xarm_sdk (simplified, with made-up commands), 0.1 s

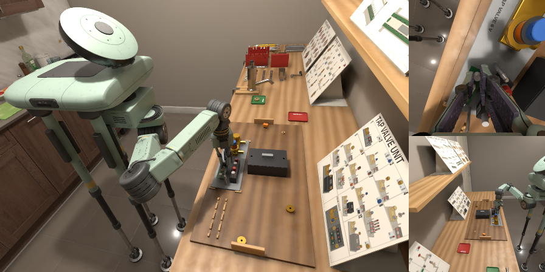R 537 -16 61, 0 0 -100, 91 42 0, 10. Base. Camera 723 -694 727, -28 75 -60, 96 26 -12
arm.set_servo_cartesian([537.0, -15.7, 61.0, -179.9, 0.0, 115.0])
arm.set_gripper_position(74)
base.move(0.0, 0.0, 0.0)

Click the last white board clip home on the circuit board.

arm.set_servo_cartesian([536.9, -15.9, 59.5, -180.0, 0.1, 114.9])
arm.set_gripper_position(47)
base.move(0.1, -0.1, 0.0)
